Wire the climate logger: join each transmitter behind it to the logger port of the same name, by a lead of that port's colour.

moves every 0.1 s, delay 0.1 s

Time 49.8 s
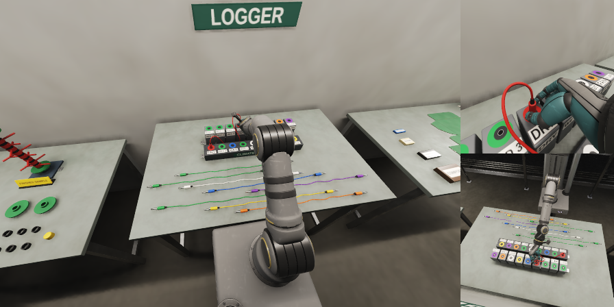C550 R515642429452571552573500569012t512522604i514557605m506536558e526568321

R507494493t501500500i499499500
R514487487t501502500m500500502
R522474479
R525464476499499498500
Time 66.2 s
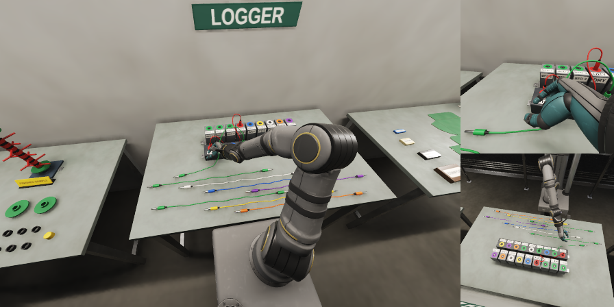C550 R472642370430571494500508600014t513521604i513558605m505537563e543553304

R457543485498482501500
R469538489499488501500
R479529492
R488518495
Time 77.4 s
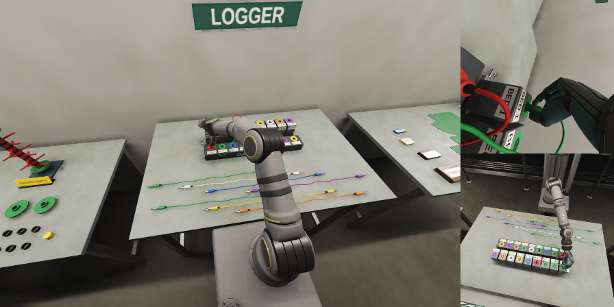C550 R470641422526571565410493543004t508530603i513554605m506538552e521573323

R501499500t504492501i500507500m500498506
Ri499502500m500499506
R501499500i500498500m500500505
R501493500499498498500e497497497
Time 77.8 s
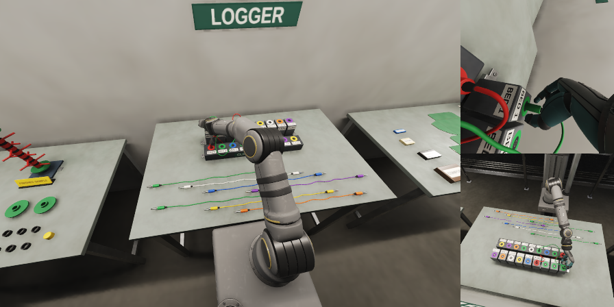C550 R470641422526571565410494543015t512521604i513561605m506536559e521573323

R500485501499496497500i500498500e497495496
R498478502499495495500t501500500e506496499
R498476502499494495500e515500504
R499482502e516502505
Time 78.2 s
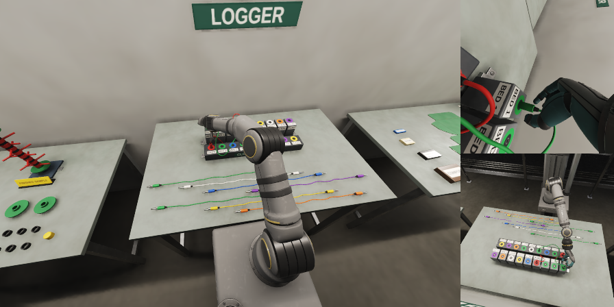C550 R470637422527570566408497540014t512521604i513558605m506536562e521572322

R501490501e511502503
Re505501502
hold
hold
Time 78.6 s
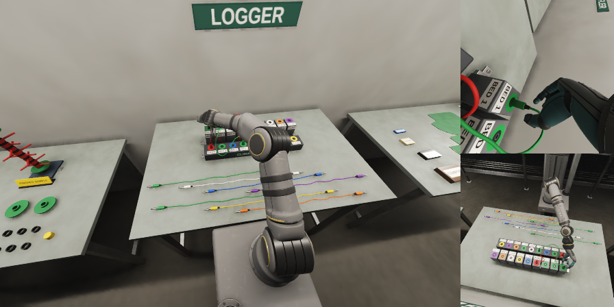C550 R470634423526570566407500537014t513521604i513558605m506536562e525572324

R500499500499500500500
hold
hold
hold
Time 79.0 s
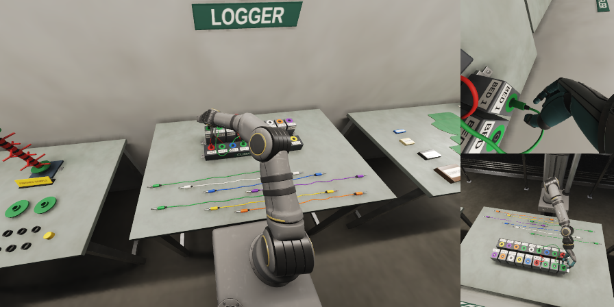C550 R470634423527571565407500537014t513521604i513558605m506536562e525572324

hold
R497494490
R493488480
R489476469500500501500
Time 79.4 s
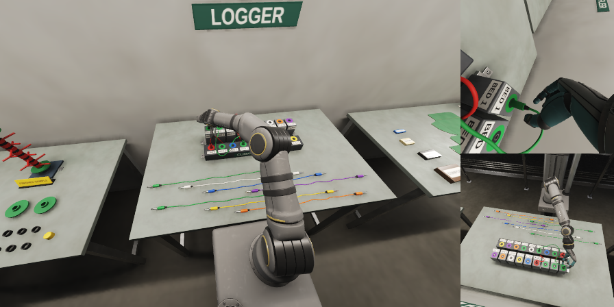C550 R469633421526571565407500537014t513521604i513558605m506536562e525572323

R486466463498500502500
R486465462494501507500
R486471464489501512500
R485482467485502516500
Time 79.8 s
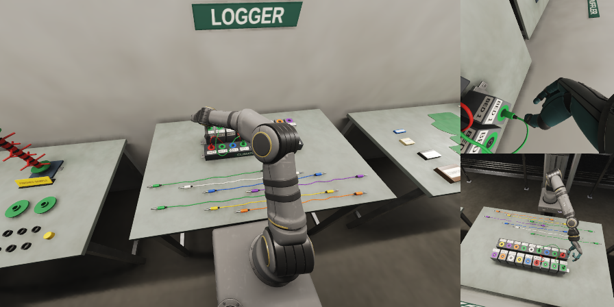C550 R465624411524574563407498538014t513521604i513558605m506536562e525563317

R484492469483502518500
R484499471482503518500
R484504472481503518500
R484508473481503517500
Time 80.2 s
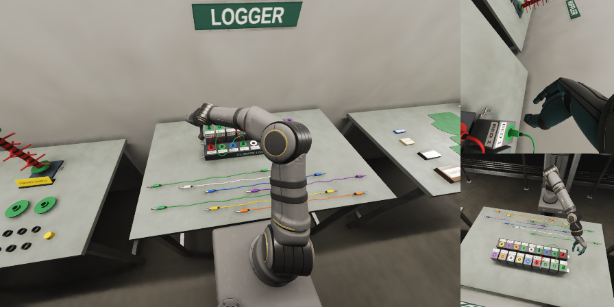C550 R459621400510587548410487542014t513521604i513558605m506536562e531561314

R484510473481504517500
R484512473480505516500
R484513472480506516500
R483513472480506515500
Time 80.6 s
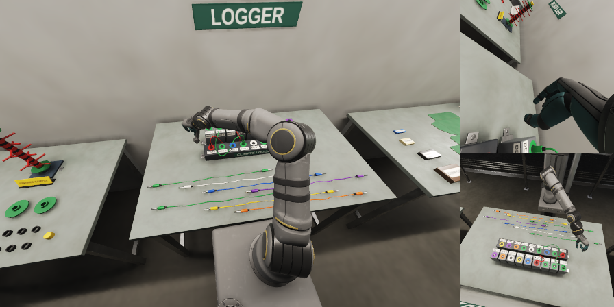C550 R453625391495596529415481549014t513521604i513558605m506536562e534562316

R483514472480507515500
R483514473480508514500
R483514472480510513500
R483514472480511513500
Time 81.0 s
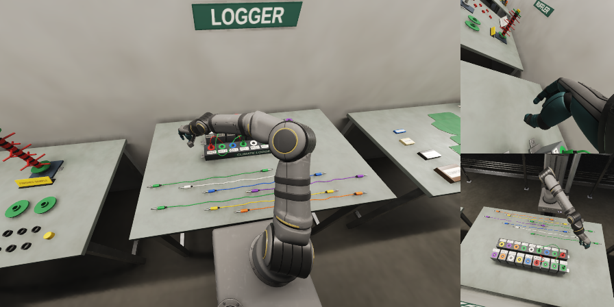C550 R447630382481598509423479560014t513521604i513558605m506536562e536563317

R483515471481512512500
R484515472481513512500
R484516472481514511500
R484517473482515511500
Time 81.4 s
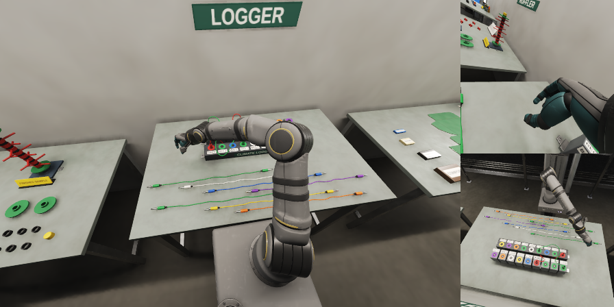C550 R441634372468594492434484573014t513521604i513558605m506536562e534563317

R484519473483516510500
R485520474484516510500
R486522474484517510500
R487523476485518510500
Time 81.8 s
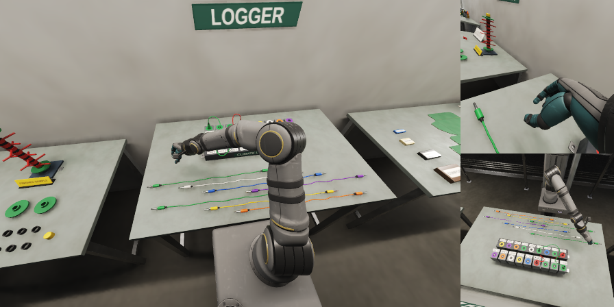C550 R435640363455588481449492586014t513521604i513558605m506536562e528561315

R487524477485519510500
R488524478486519510500
R489525479487520510500
R490529479489519509500
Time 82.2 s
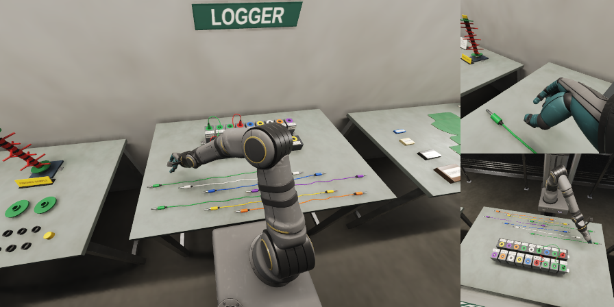C550 R430648356442578478468502595014t513521604i513558605m506536562e519560311

R490532479491517508500
R491530481494512506500
R492525485
R495515491
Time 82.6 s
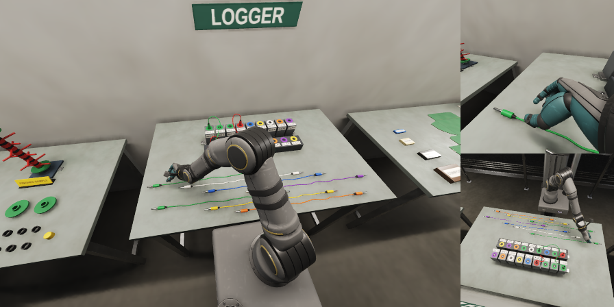C550 R427657349432571482484510598014t513521604i513558605m506536562e510562310

R498508495
hold
hold
hold
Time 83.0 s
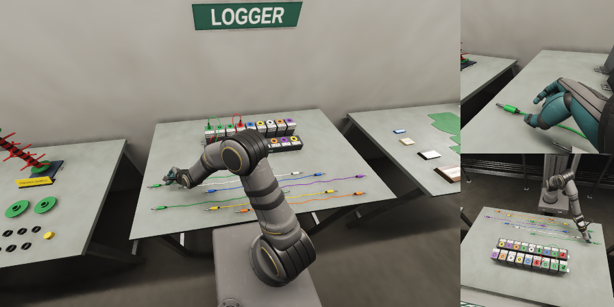C550 R426660348431570482485510598014t513521604i513558605m506536562e507564310

hold
R490503499
R478507497
R467513495
R463517495
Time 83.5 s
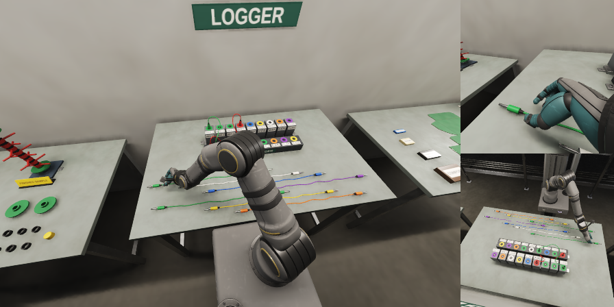C550 R422661347431570482485510598014t513521604i513558605m506536562e505565310

R470521495
R480522497
R491516499500500500500
R497509500
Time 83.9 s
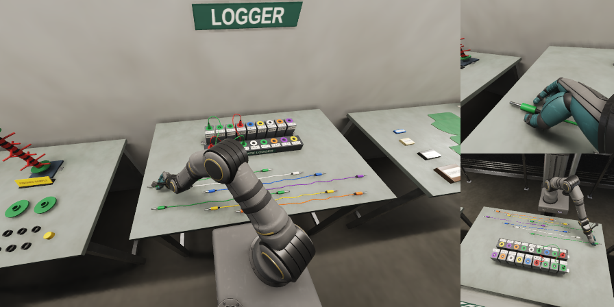C550 R413668346431571482485510598014t513521604i513558605m506536562e497572310

hold
Rt500502501i499500501
Rt500504501i499498501
Rt500505500
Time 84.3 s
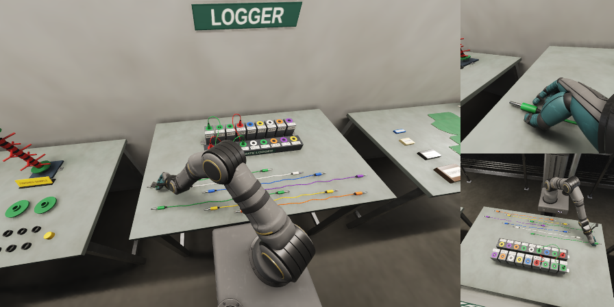C550 R412668346431570483485509598012t513521605i514556605m506536562e495574311

Rt500506499i499496500
Rt500506500i500496500
Ri500495500
Rt500504500i500495500
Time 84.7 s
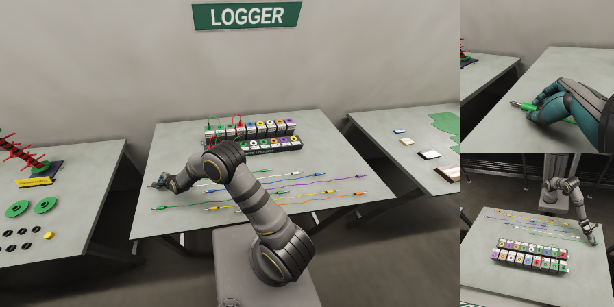C550 R412668346431570483485509598004t513528605i514553605m506536562e496574311

Rt500503499i499498499
Rt501509497i501492497m500500499
Rt502515494i502485494m500500497
Rt501517493i502483493
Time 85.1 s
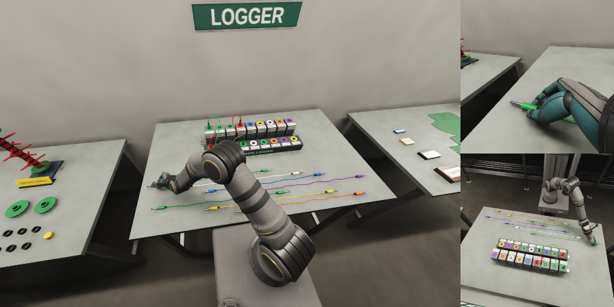C550 R412668346431570483485509598002t513529604i514551605m506536561e496574311

R500503498i502484494m500500497
Rt501516494m500500497
hold
Rm500500497
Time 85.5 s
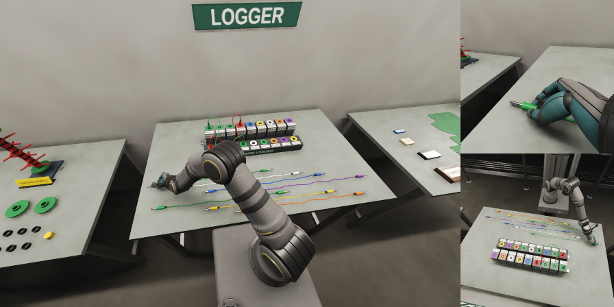C550 R412668346431570483485510598001t513530604i514551605m506537557e495574311

hold
hold
R503495501m500501498
R507486504
R514472509502497497500
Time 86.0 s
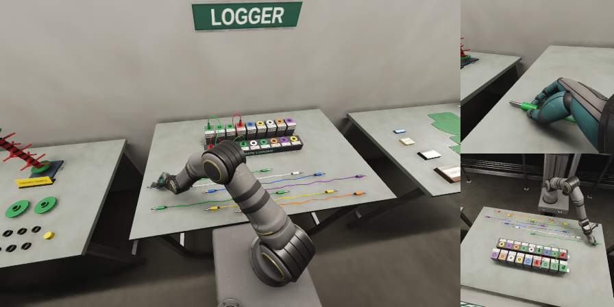C550 R412668346431571482485510598001t513530604i514551605m506537554e496574310

R520460513505495494500t502511496i501489496m500501499
R524457517509493490500t502506498i500493498
R525459518511491487500
R526462519513489485500
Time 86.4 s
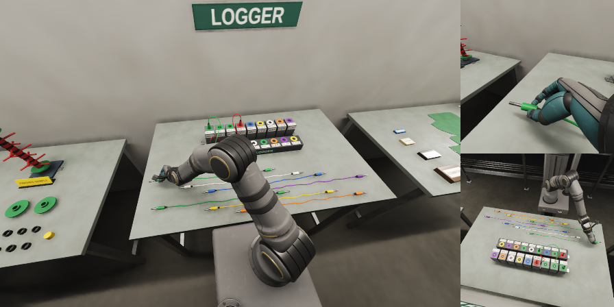C550 R418657350437576483481506598003t512529604i514551605m506538553e501566307

R527465520514488484500
R529468521515488484500
R531471522515488483500
R532473523515488483500
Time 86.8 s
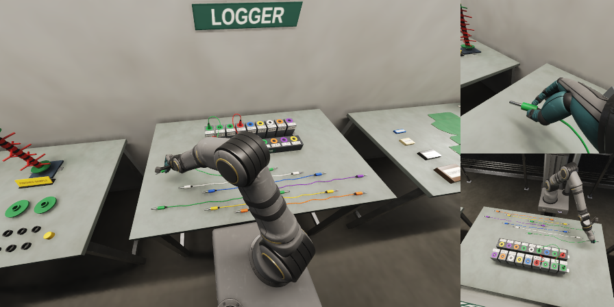C550 R427647356453588489468495595003t513529604i514551605m506538553e505558301

R532474523515488483500
R533474524515488483500
R533475523514488483500
R533475523514488483500
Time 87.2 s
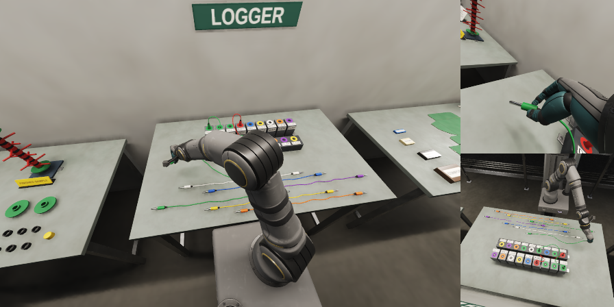C550 R437639364471596499454487588003t513529604i514551605m506538553e509554297

R532475523515488483500
R532476523515488484500
R532476523515488484500
R533478523515488483500
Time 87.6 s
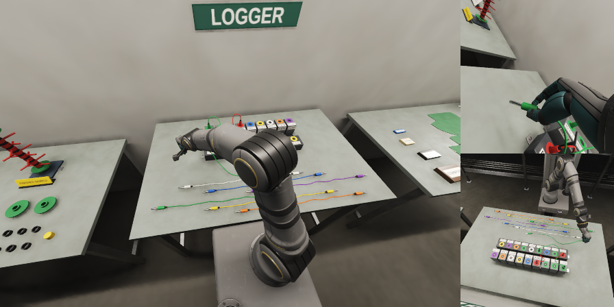C550 R448632371488599512440484579003t513529604i514551605m506538553e514551295

R534480524515488483500
R535483524515488483500
R536487525515488483500
R537490525515489483500
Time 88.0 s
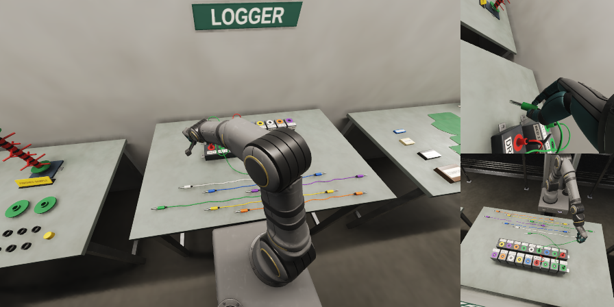C550 R459626379504596527428484567003t513529604i514551605m506538553e518549293

R538494525515488483500
R538498526515488484500
R539502526515488484500
R538507526515488484500
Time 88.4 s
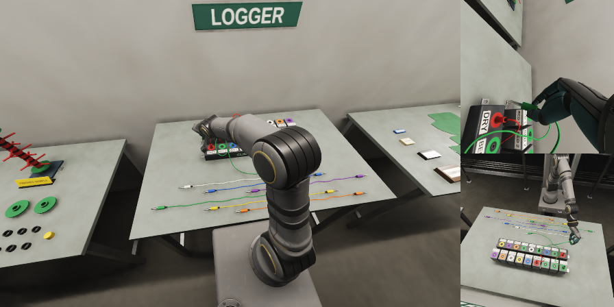C550 R471623387516588544417488555003t513529604i514551605m506538553e522549294

R537513525514488483500
R536523524514489484500
R533532522513490485500
R526540517510493489500
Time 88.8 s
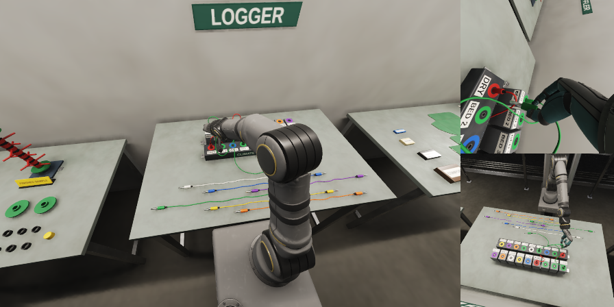C550 R482628395524577559409496542003t513529604i514551605m506538553e524550297

R518543512
R511537507
R506528503
R503517501
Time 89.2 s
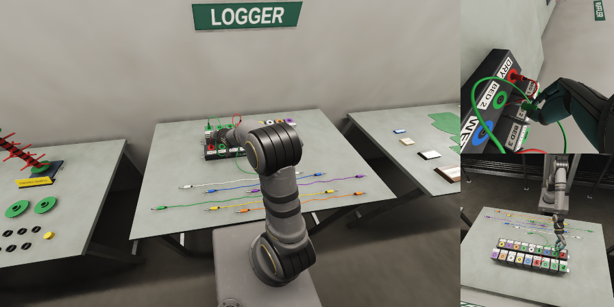C550 R488640399527571565407500538003t513529604i514551605m506538553e520554303

hold
hold
hold
hold
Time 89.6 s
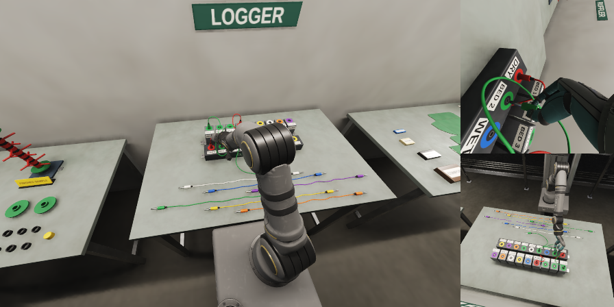C550 R488643399527571566407500538003t513529604i514551605m506538553e518556305

hold
R500500500
R500501499500499500500
R500503499
R500505499
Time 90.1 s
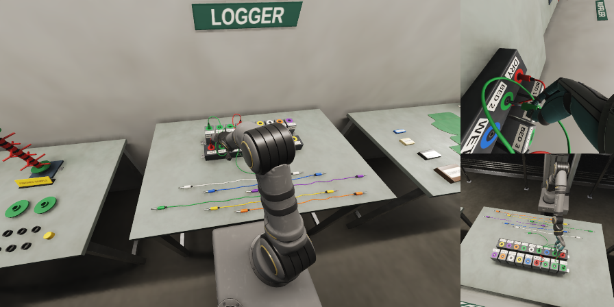C550 R488644399527571566407500538003t513529604i514551605m506538553e518556305

R500507500
R501507500
R501505500
hold
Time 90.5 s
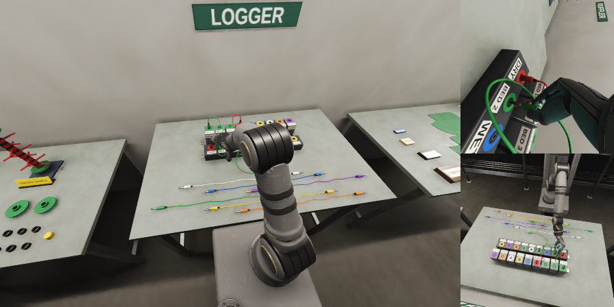C550 R488645399526571566407500537003t513529604i514551605m506538553e517556306

hold
hold
R501501500t501509498i501490497m500499500
R502503499t501515495i502485494m500499501
